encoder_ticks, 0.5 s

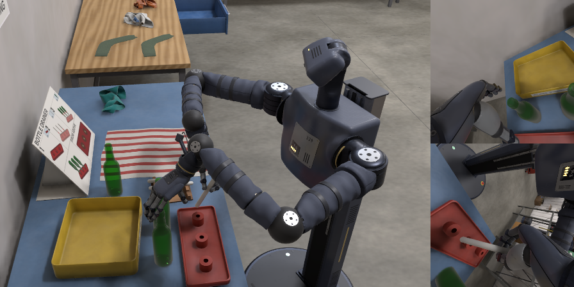R joints 89 55 -86 120 115 -57 -114, 439 -75 205, 54 50 -68, -83 46 -32, 9, tips 15 42 124, 23 66 125, 6 64 125, -10 43 56, -22 42 51. L joints 83 12 -66 87 46 -97 62, 611 -3 252, 0 0 -100, -100 0 0, 96, tips 15 12 123, 21 -106 124, 4 -106 125, -13 -107 122, -28 -104 102. Torso joints 665. Base. Camera 950 889 1163, -40 -71 -58, -88 47 2
3060,2672,1072,3418,3356,1402,754,9,15,42,124,23,66,125,6,64,125,-10,43,56,-22,42,51,2991,2190,1299,3036,2574,944,2755,96,15,12,123,21,-106,124,4,-106,125,-13,-107,122,-28,-104,102,665,0,0,2048

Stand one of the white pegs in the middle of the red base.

2933,2646,1068,3398,3292,1711,887,0,16,53,119,23,60,123,6,59,123,-11,43,56,-22,42,51,2993,2190,1300,3036,2575,943,2755,96,15,12,123,21,-106,124,4,-106,125,-13,-107,122,-28,-104,102,665,0,0,2048
